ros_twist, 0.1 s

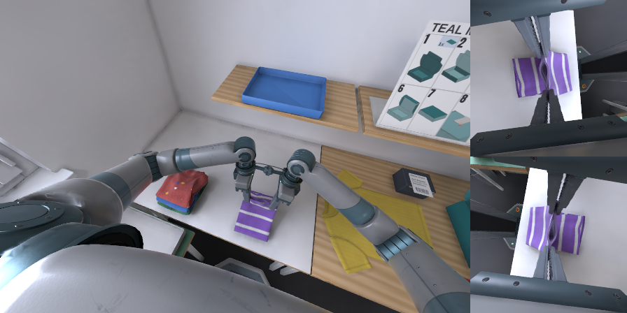R 433 -39 907, -19 14 -97, 98 2 -19, 5. L 431 69 906, -18 -14 -97, -98 -1 19, 5. Base. Head 18 52. Camera 127 23 1589, 58 19 -79, 31 -95 0

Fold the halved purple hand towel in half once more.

right_twist: {linear: {x: 0.051, y: -0.001, z: -0.035}, angular: {x: -0.01, y: 0.33, z: 0.04}}
right_gripper: {position: 0.003}
left_twist: {linear: {x: 0.049, y: 0.001, z: -0.040}, angular: {x: 0.00, y: 0.35, z: 0.03}}
left_gripper: {position: 0.004}
cmd_vel: {linear: {x: 0.000, y: 0.000}, angular: {z: 0.00}}
head: {pan: 0.00, tilt: 0.00}
